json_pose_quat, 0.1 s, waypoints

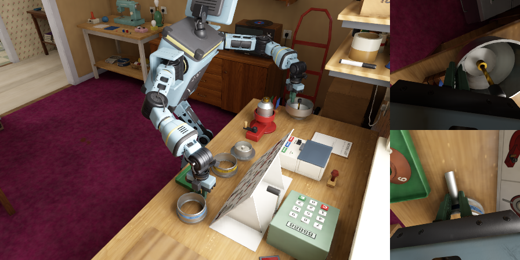R 440 -682 788, -1 0 -100, 99 -14 -1, 17. L 637 209 830, 0 0 -100, 73 -68 0, 4. Base. Camera 790 -1384 1687, -38 72 -58, 90 44 -3
{"right": {"position": [0.440, -0.682, 0.788], "rotation": [0.003, -0.754, -0.657, 0.002], "gripper": 0.017}, "left": {"position": [0.637, 0.209, 0.830], "rotation": [0.001, -0.917, -0.398, -0.001], "gripper": 0.004}, "base": [0.000, 0.000, 0.000]}

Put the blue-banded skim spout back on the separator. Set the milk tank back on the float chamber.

{"right": {"position": [0.436, -0.673, 0.818], "rotation": [0.006, -0.758, -0.653, 0.001], "gripper": 0.008}, "left": {"position": [0.637, 0.209, 0.831], "rotation": [0.001, -0.920, -0.393, -0.003], "gripper": 0.000}}
